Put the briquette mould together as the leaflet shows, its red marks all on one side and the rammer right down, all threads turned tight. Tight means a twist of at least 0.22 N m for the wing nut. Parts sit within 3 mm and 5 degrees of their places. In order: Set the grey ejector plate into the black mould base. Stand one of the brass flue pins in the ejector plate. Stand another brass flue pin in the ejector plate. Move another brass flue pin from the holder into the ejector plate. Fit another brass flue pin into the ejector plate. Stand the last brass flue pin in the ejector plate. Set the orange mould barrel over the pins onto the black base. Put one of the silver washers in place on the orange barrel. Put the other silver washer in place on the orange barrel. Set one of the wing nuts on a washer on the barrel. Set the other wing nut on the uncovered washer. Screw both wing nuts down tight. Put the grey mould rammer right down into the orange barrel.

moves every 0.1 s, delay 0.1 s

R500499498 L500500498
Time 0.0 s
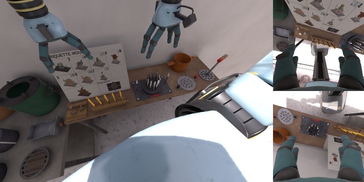C559 R526555336500600500414500449112t519434631i519566631m481566631r481434631e592502296 L443557320500600500586500551112t519566631i519434631m481434631r481566631e411514252 E470558

R499500498500500501500
R497500496498499504500e501501500
R492501493496498509500e504503498
R486501489493496516500e509505495
R478498485492494525500e514508493
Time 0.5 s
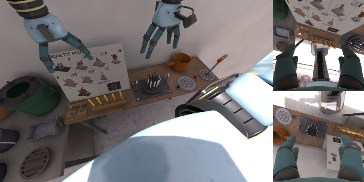C559 R525555335496600498414496449112t519434631i519566631m481566631r481434631e593502296 L443557320500600500586500551112t519566631i519434631m481434631r481566631e411514252 E470558

R471494482490494534500e519512491
R463485481489494543500e523517489
R457473484490496552500e526522489
R455459491492500559500e528527489 L499499499
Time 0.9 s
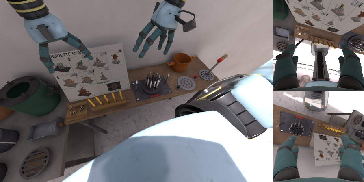C559 R516554330466593487424464445112t519434631i519566631m481566631r481434631e598505293 L443557320500600500586500551112t519566631i519434631m481434631r481566631e411514252 E470558

R457444502494506565500e529532490
R466433517494515568500e529538492
R479429534494524568500e528543494
R495435552491534563500e525547498
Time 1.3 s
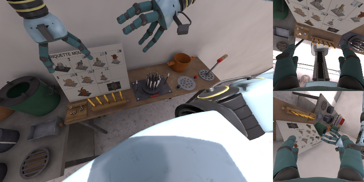C559 R500535331411542484469417454112t519434631i519566631m481566631r481434631e609517289 L443557320500600500586500551112t519566631i519434631m481434631r481566631e411514252 E470558

R509455566485542553500e521550503
R518485574477546539500e517552508
R518523573469546522500e512553514
R511558560463540503500e505552521
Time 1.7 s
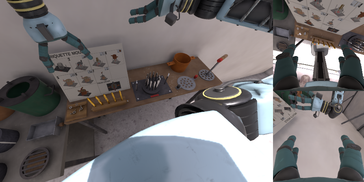C559 R501519349402491518503405470112t519434631i519566631m481566631r481434631e614529290 L443556320500600500586500551112t519566631i519434631m481434631r481566631e410514252 E470558

R501582538461531485500e500546525
R494591513463519470500e495537528
R494587491467508461500e491527529
R498577474472498455500e486518531
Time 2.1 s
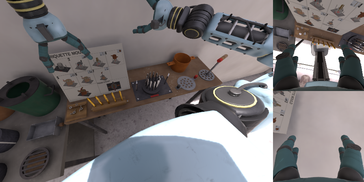C559 R504544366418516555490401514112t519434631i519566631m481566631r481434631e614545298 L443557320500600500586500551112t519566631i519434631m481434631r481566631e410514252 E470558

R505564462476490453500e485511530
R513552454480484452500e483505530
R521540450483480453500
R527530448485477454500
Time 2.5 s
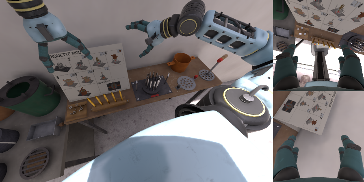C559 R505564357432560541449420532112t519434631i519566631m481566631r481434631e611548304 L443556320500600500586500551112t519566631i519434631m481434631r481566631e411514252 E470558

R533520450487476456500e481496525
R537511454488476459500e483490522 Le501499501
R538503460490477463500e486488517
R538497467491479467500e487486514
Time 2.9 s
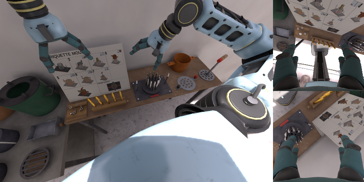C559 R517573339465593514410463521112t519434631i519566631m481566631r481434631e605547312 L443557320500600500586500551112t519566631i519434631m481434631r481566631e411514252 E470558

R535493473493481472500
R529492479494485477500
R522493485495489483500
R514494491497493489500
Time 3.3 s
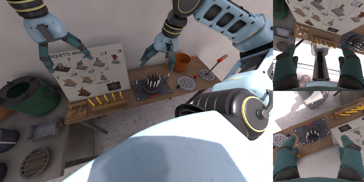C559 R527572331490599503401490505112t519434631i519566631m481566631r481434631e603544315 L443557320500600500586500551112t519566631i519434631m481434631r481566631e411514252 E470558

R507496495
hold
hold
hold
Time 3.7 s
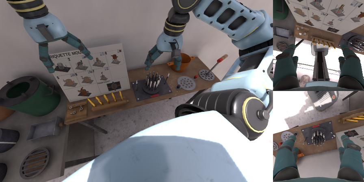C559 R531571329499600500400499498112t519434631i519566631m481566631r481434631e602543316 L443557320500600500586500551112t519566631i519434631m481434631r481566631e411514252 E470558

hold
hold
hold
R499499498
R499499497
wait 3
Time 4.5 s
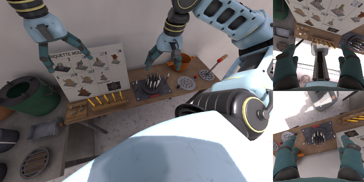C559 R531571329500600500400500499112t519434631i519566631m481566631r481434631e602542316 L443557320500600500586500551112t519566631i519434631m481434631r481566631e411514252 E470558

L500500498
L503500498500499498500
L510502496500498494500
L520504494500495488500
L533505491499491481500e492505496
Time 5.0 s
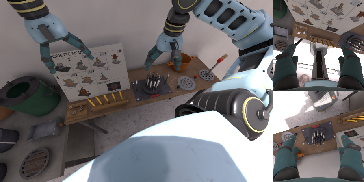C559 R531571329499600500400499499112t519434631i519566631m481566631r481434631e602542316 L445557320503600500585497552112t519566631i519434631m481434631r481566631e410514252 E470558

L547504487497486473500e490505494
L560500482494481465500e487506492
L571492477489476458500e483510490
L577480472481469451500e480512487
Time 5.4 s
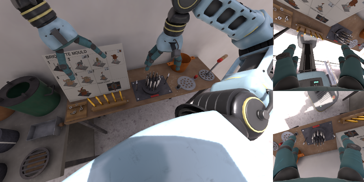C559 R531571329499600500400499499112t519434631i519566631m481566631r481434631e602542316 L460558316531595499573476564112t519566631i519434631m481434631r481566631e408516250 E470558

L579466468471463446500e478514485
R500499499500500499500 L575451468459458442500e476516482
L566439474447454440500e476518482
L556441497437451440500e483518490
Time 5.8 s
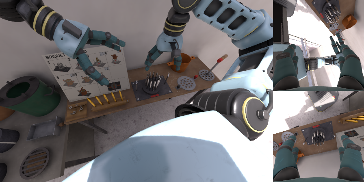C559 R531570329500600500400500499112t519434631i519566631m481566631r481434631e601542316 L489545306583555499516478596112t519566631i519434631m481434631r481566631e400520244 E470558

L547460533433448446500e495518507
L538491567431444454500e509515523
R500500499 L527524587430441462500e518514533
L513553591429438468500
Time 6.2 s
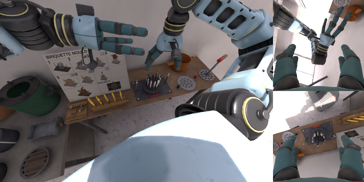C559 R531570329500600500400500499112t519434631i519566631m481566631r481434631e601542316 L503534318596516524472543586112t519566631i519434631m481434631r481566631e399523246 E470558

L494565585427435469500
L472556573423430463500
L453542556422425456500e518499516
L443535532423422452500e515494510
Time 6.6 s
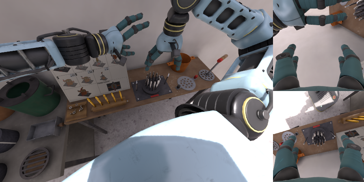C559 R531571329500600500400500499112t519434631i519566631m481566631r481434631e601542316 L500551346568523569467595500112t519566631i519434631m481434631r481566631e406527256 E470558

L444537505426422453500e513492507
L451539477430425458500e512491505
L463538454434429465500e513491505
L474532437439435474500
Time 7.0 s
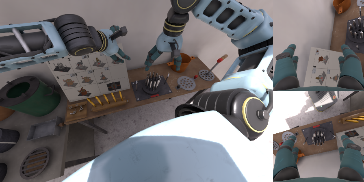C559 R531571329500600500400500499112t519434631i519566631m481566631r481434631e601542316 L482564349525562574544561434112t519566631i519434631m481434631r481566631e410525258 E470558

L483524428444442482500
L489514425449450489500
L493505428455459495500
L496498435462467499500
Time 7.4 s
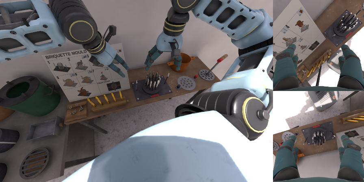C559 R531570329500600500400500499112t519434631i519566631m481566631r481434631e601542316 L476572328507593536589510456112t519566631i519434631m481434631r481566631e413522259 E470558

L497494445469475501500
L498493458477482502500
L498494472485489502500
hold
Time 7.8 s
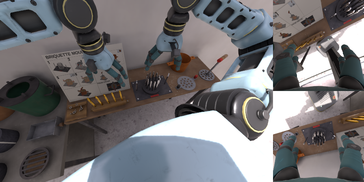C559 R531570329500600500400500499112t519434631i519566631m481566631r481434631e601542316 L475571311501600505598500481112t519566631i519434631m481434631r481566631e415520259 E470558

L499498492496498501500
hold
hold
hold
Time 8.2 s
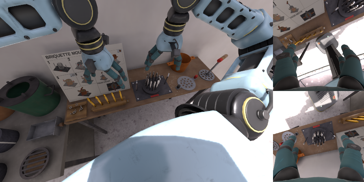C559 R531570329500600500400500499112t519434631i519566631m481566631r481434631e601542316 L475570308500600500599500484112t519566631i519434631m481434631r481566631e416519260 E470558

hold
hold
hold
L499499497
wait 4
B500498499
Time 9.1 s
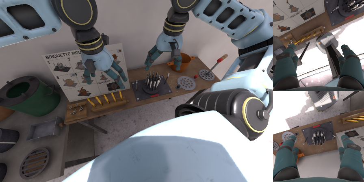C559 R531570329500600500400500499112t519434631i519566631m481566631r481434631e601542316 L475570308500600500599500484112t519566631i519434631m481434631r481566631e415519259 E470558

B499491495
B498480489
B496469482
B495460477
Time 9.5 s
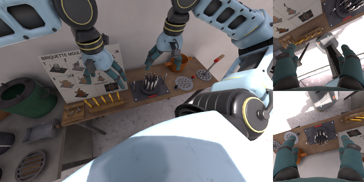C559 R532570329501600500400501499112t519434631i519566631m481566631r481434631e601542317 L475570308500600500599500484112t519566631i519434631m481434631r481566631e416519259 E470558

B493452473
B493446470
B492442467
B492441466
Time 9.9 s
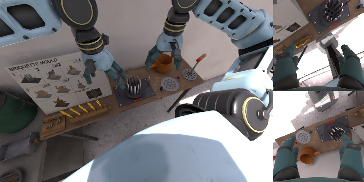C559 R531570329500600500400500499112t519434631i519566631m481566631r481434631e601542316 L475570308500600500599500484112t519566631i519434631m481434631r481566631e416519259 E470558

B491441466
B492443467
B493446470
B494453473
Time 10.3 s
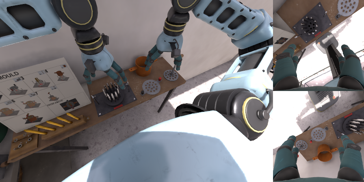C559 R531570329500600500400500499112t519434631i519566631m481566631r481434631e597542316 L475570307500600500599500484112t519566631i519434631m481434631r481566631e412519257 E470558

B494461478
B496470482
B498479488
B499490494
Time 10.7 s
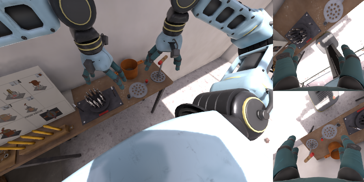C559 R530570328500600500400500499112t519434631i519566631m481566631r481434631e599542316 L474570307500600500599500484112t519566631i519434631m481434631r481566631e414519259 E470558

L498500499
hold
hold
hold
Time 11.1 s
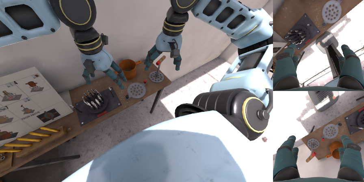C559 R531570329500600500400500499112t519434631i519566631m481566631r481434631e601542317 L475570308500600500599500484112t519566631i519434631m481434631r481566631e415519259 E470558

hold
E505500
E527499
E559499
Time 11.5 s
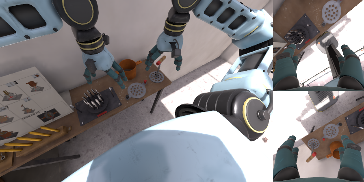C559 R532570329500600500400500500112t519434631i519566631m481566631r481434631e602542315 L476570308500600500598500483112t519566631i519434631m481434631r481566631e415519260 E470558

E592498
E612498
E614498
E595498
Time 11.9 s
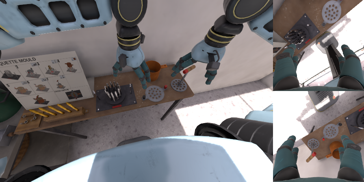C558 R563571312500600500406500535112t519434631i519566631m481566631r481434631e624542275 L503570313500600500586500449112t519566631i519434631m481434631r481566631e430520290 E491558

E561499
hold
hold
hold
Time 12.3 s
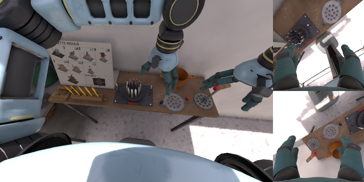C558 R581571294500600500419500559112t519434631i519566631m481566631r481434631e630542241 L524571310500600500569500428112t519566631i519434631m481434631r481566631e447520307 E506557

hold
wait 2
R502500515t500506500i500494500m500494500r500506500 L515504503t500494500i500506500m500506500r500494500
R505502533t500512500i500488500m500488500r500512500 L530511507t500488500i500512500m500512500r500488500
R510504554t500512500m500488500r500512500 L539527510t500488500i500512500m500512500r500488500
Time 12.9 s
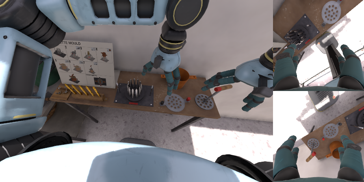C558 R583571297500600500419500559105t519440631i519561632m481561632r481439632e630542243 L528572311500600500569500427106t519560631i519439631m481439631r481561631e452520308 E507557

R514506568t500511500i500489500m500489500r500511500 L537542510500499500500t500489500i500511500m500511500r500489500
R515511574501500500500t500511500i500489500m500489500r500511500 L525555506t500489500i500511500m500511500r500489500
R513518571t500511500i500489500m500489500r500511500e485494541 L512561503t500489500i500511500m500511500r500489500e514525506
R509532554t500511500i500489500m500489500r500511500 L503564500t500489500i500511500m500511500r500489500e507525507
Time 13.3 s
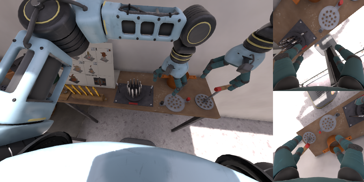C558 R587574318499600498419500559078t519454631i519548632m481548632r481452632e625539256 L537586314499600499569500428078t519546631i519452631m481452631r481548631e461528309 E507557

R506545535t500511500i500489500m500489500r500511500 L500565498t500489500i500511500m500511500r500489500e505527507
R504555517t500511500i500489500m500489500r500511500 L501563497t500489500i500511500m500511500r500489500e507528506
R502559507t500512500i500489500m500489500r500511500 L504561497t500488500i500511500m500511500r500489500e510529504
R501560501t500510500i500488500m500489500r500511500 L507558498t500490500i500512500m500512500r500488500e514527501
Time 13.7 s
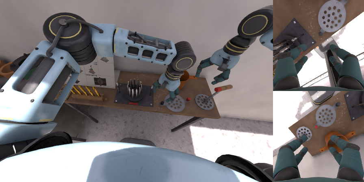C558 R589587327500600499419500559056t519466631i519537632m481537632r481463632e624541260 L538605314499600500569500428056t519534631i519463632m481463632r481537632e463534310 E507557

R500560499t500505500i500495500m500495500r500505500 L509555498t500495500i500505500m500505500r500495500
R501559499t500503500i500494500m500494500r500506500 L509548498t500497500i500506500m500506500r500494500
R504557498t500504499i500495499m500495499r500505499 L509540497t500496499i500505499m500505499r500495499
R507554498t500509498i500487497m500487497r500513497 L506527498t500491498i500513497m500513497r500487497
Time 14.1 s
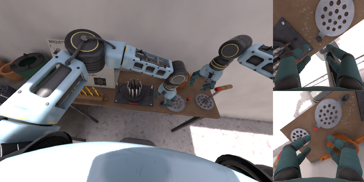C558 R589606328500600499419500559040t519473631i519529632m481529632r481471632e625546260 L541621313499600500569500428040t519527631i519471632m481471632r481529632e468542310 E507557

R509551497t500500499i500498500m500498500r500502500 L504515498t500499500i500502500m500502500r500498500
R510544497t500498500i500501500m500501500r500499500 L501506499t500502500
R509536497 Li500496501m500496501r500504501
R506524498
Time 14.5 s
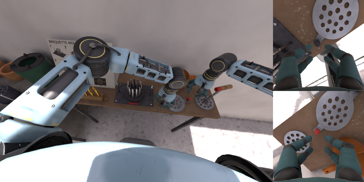C558 R592622327500600499419500559033t519475630i519524631m481524631r481476631e625551260 L543627313499600500569500428033t519525631i519476631m481476631r481524631e470547310 E507557

R503513499
R501505499
hold
hold
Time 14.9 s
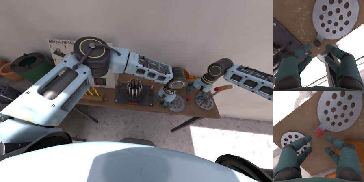C558 R593627327500600500419500559035t519475631i519526631m481526631r481474631e625553260 L543627313500600500569500428035t519526631i519474631m481474631r481526631e470547310 E507557

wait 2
R498506499t500502500i500495499m500495499r500505499 L498506499t500498500i500505499m500505499r500495499
R497513499t500511497i500482495m500482495r500518495 L497513500t500490497i500517495m500517495r500483495
R497519498t500505499i500492498m500492498r500508498 L497519500t500496499i500507498m500507498r500493498
R497520498t500513496i500481494m500481494r500519494e497504506 L497520500t500489497i500517494m500517494r500483494
